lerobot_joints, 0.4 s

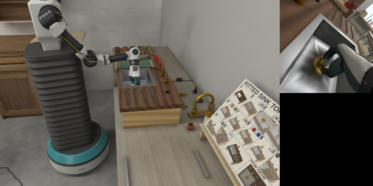R joints 30 -2 63 -38 -102 101, 494 -317 89, -1 0 -100, -25 -97 0, 31, tips 15 24 124, 24 70 126, 6 69 126, -10 42 56, -22 41 51. Torso joints 445. Base. Camera 136 -1468 786, 26 80 -54, 95 -31 1
{"j1.pos": 30.0, "j2.pos": -2.3, "j3.pos": 62.6, "j4.pos": -38.2, "j5.pos": -101.5, "j6.pos": 100.8, "grip.pos": 32, "thumb_x.pos": 14.6, "thumb_y.pos": 23.7, "thumb_z.pos": 124.3, "index_x.pos": 23.6, "index_y.pos": 69.7, "index_z.pos": 125.6, "middle_x.pos": 6.1, "middle_y.pos": 68.7, "middle_z.pos": 125.7, "ring_x.pos": -9.7, "ring_y.pos": 41.8, "ring_z.pos": 56.0, "little_x.pos": -22.0, "little_y.pos": 41.5, "little_z.pos": 50.8, "t1.pos": 445.0, "forward.pos": 0.0, "left.pos": 0.0, "turn_left.pos": 0.0}

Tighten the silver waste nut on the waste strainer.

{"j1.pos": 14.2, "j2.pos": 1.1, "j3.pos": 87.7, "j4.pos": -27.5, "j5.pos": -78.7, "j6.pos": 51.0, "grip.pos": 33, "thumb_x.pos": 14.7, "thumb_y.pos": 22.9, "thumb_z.pos": 124.3, "index_x.pos": 23.6, "index_y.pos": 70.3, "index_z.pos": 125.6, "middle_x.pos": 6.0, "middle_y.pos": 69.2, "middle_z.pos": 125.7, "ring_x.pos": -9.7, "ring_y.pos": 40.8, "ring_z.pos": 62.0, "little_x.pos": -22.0, "little_y.pos": 40.2, "little_z.pos": 55.0, "t1.pos": 445.0, "forward.pos": 0.1, "left.pos": 0.2, "turn_left.pos": 0.0}
